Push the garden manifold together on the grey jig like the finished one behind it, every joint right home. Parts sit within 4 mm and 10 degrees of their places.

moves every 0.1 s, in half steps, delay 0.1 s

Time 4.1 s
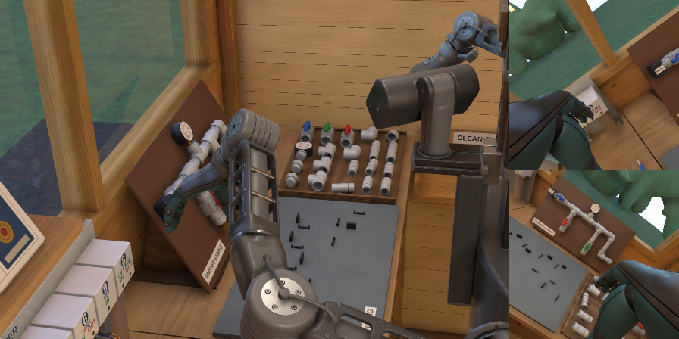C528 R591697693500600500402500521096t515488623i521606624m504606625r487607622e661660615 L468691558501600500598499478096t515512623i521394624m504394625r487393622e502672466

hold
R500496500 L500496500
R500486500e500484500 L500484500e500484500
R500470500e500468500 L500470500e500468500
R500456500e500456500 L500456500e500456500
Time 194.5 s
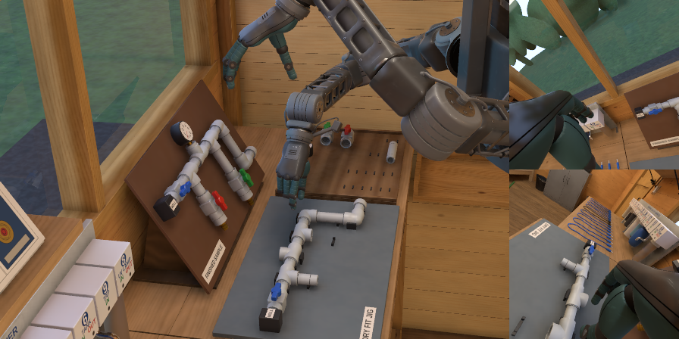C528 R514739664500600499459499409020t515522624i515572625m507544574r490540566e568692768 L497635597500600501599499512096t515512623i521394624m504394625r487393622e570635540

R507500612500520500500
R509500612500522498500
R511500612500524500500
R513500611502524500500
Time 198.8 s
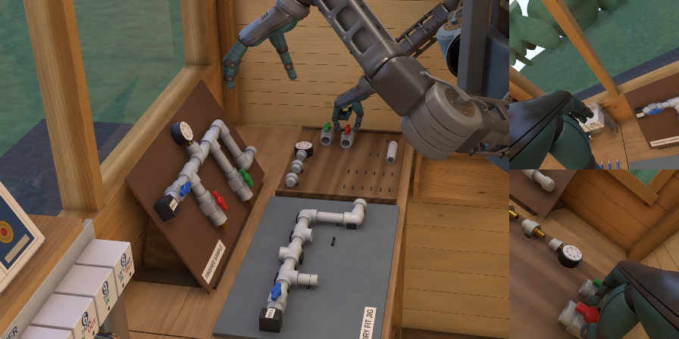C528 R555757792500600500402500521017t515525624i515569625m506544574r490540566e648650784 L497635597500600500599499512096t515512623i521394624m504394625r487393622e570635540

Rt500504500i500496500m501500500r500500499
Rm500500501r499500500
Rt500502501i500497501m500500501r500500501
Rt500497500i500496500
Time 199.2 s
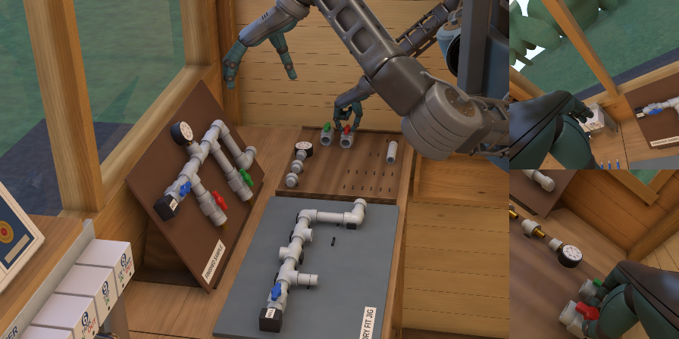C528 R555757792500600500402500521010t515529624i515565625m507543574r490540566e648650784 L497635597500600501599499512096t515512623i521394624m504394625r487393622e570635540

Rt500504499i500496499m500500499r500500499
Rt501509497i501493497m500500497r500500497
Rt501508498i501496498
R500498500t500509498i501494498m500500497r500500497
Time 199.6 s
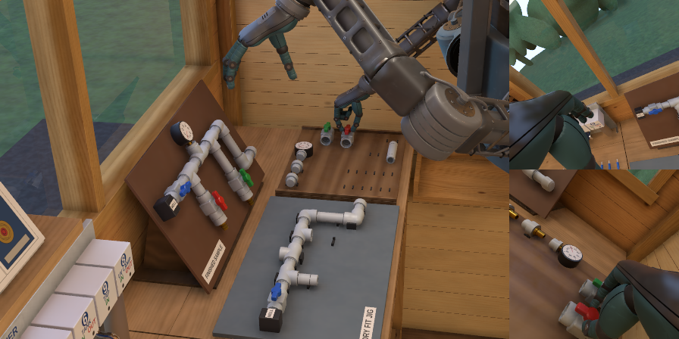C528 R555757792500600500402500521008t515530624i515563625m506544573r490540564e648650784 L497635597500600500599499512096t515512623i521394624m504394625r487393622e570635540

R500484500m500500497r500500497
R500466500m500500497r500500497
R498446496500494500500i501492498m500500497r500500497
R495434486500486500500t501508498i501491498m500500497r500501497e467410486
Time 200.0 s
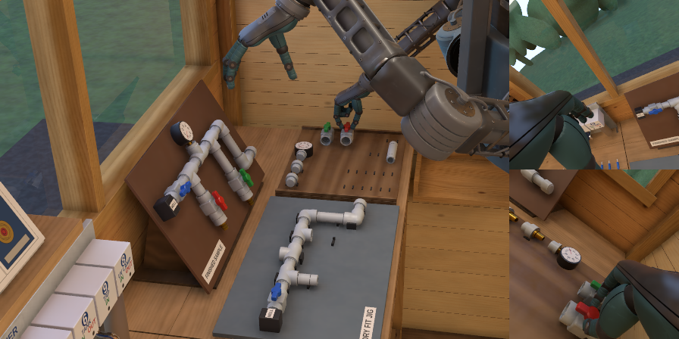C528 R555754792500600500402500521008t515531624i516563625m507544570r490540561e648647783 L497635597500600500599499512096t515512623i521394624m504394625r487393622e570635540

R484436461500474500500t501510497i501490497m500500497r500501497e445398483
R470448432498466500500t501512497i501488497m500500497e433410484
R460470408498462500500t502513496i502487496m500500497r500501498e438448494
R458486398500462500500t502515496i503486496
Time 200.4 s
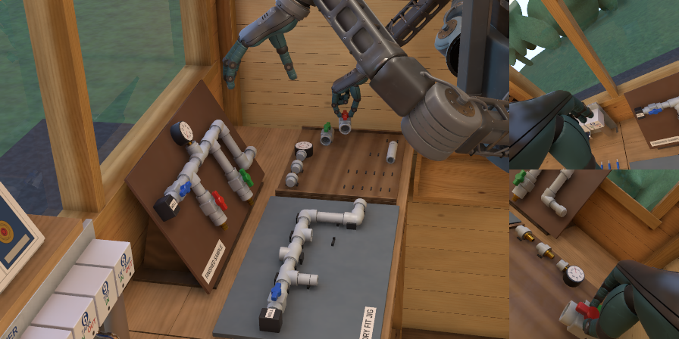C528 R551740782500600499400500502007t515531624i515563625m507544565r490541557e636626780 L497635597500600500599499512096t515512623i521394624m504394625r487393622e570635540

R459498392500460500500i503485495m500501498r500501499
R460500394500462500500i502485495r500501499
R462502394500464498500
R461502392498464500500
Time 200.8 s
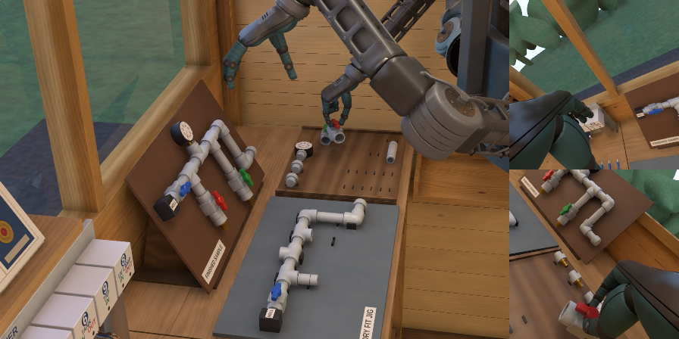C528 R543740761500600500403500475007t515532624i516563625m507545563r490543556e629631784 L497635597500600500599499512096t515512623i521394624m504394625r487393622e570635540

R463500392498464500500
R463500392500466500500
R465498392500466500500
R467498392498468500500
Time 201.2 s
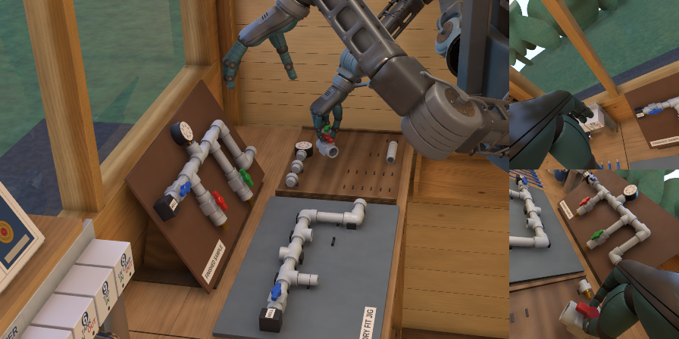C528 R535740738501600500413500451007t515532624i515563625m507545563r490543556e618641788 L497635597500600500599499512096t515512623i521394624m504394625r487393622e570635540

R471500392498470500500
R473500389500470502500
R475500389500470502500
R475498391500472500500
